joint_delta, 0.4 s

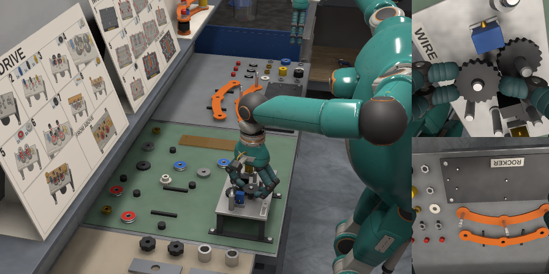R joints 81 92 -38 126 -63 105 150, 321 -296 253, 0 0 -100, -1 100 0, 126, tips 0 -75 146, 12 74 147, -12 74 147. L joints 76 104 -73 117 -79 76 8, 361 421 97, 0 0 -100, 92 -39 0, 33, tips 0 25 129, 12 -26 130, -12 -26 130. Torso joints 473. Base. Camera 216 1522 919, 20 -83 -52, -97 -23 0

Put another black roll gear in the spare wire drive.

L495497497500495493502485t500495498i500504499m500504499 B500500500
